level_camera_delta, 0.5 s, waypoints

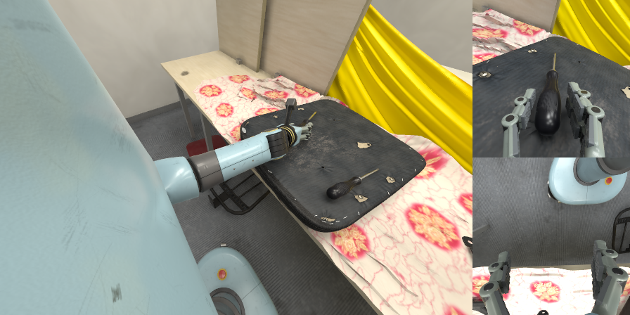R 255 362 -196, 0 100 0, -55 0 83, 104. L 231 379 441, 61 36 71, 79 -23 -56, 47. Camera 1216, 0 78 62, 100 0 0

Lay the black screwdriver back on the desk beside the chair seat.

R500500500 L500503500502499497500
